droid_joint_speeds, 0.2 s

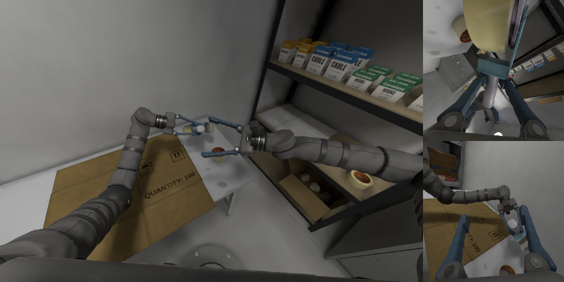R joints 72 52 -91 121 -14 9 -126, 468 34 313, 20 97 -11, 88 -13 45, 124. L joints 34 16 -7 80 -127 106 36, 614 94 215, 13 -94 -32, 71 -14 69, 21. Camera 100 4 677, 69 4 -72, 5 -100 0

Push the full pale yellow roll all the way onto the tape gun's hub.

[0.00, 0.00, 0.00, 0.00, 0.00, 0.00, 0.00, 0.00, -0.22, 0.02, -0.09, -0.17, 0.11, -0.39, -1.23, 1.00]
